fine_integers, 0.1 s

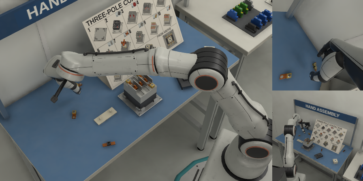R 775 72 58, -6 -31 -95, 98 -18 0, 47, tips 21 19 176, 22 114 177, 9 62 106, -14 57 93, -31 55 84. Base. Camera 148 713 1115, 28 -55 -79, -89 -45 0
77503,7178,5757,22366,18730,-3608,4733,2140,1930,17612,2161,11386,17688,878,6199,10595,-1360,5707,9342,-3062,5490,8404,0,0,0

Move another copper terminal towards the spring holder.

77187,2881,5103,24189,17700,-2768,3399,2240,2930,16012,2361,10186,15688,877,6189,10595,-1361,5708,9345,-3006,5539,8348,1,7,-1
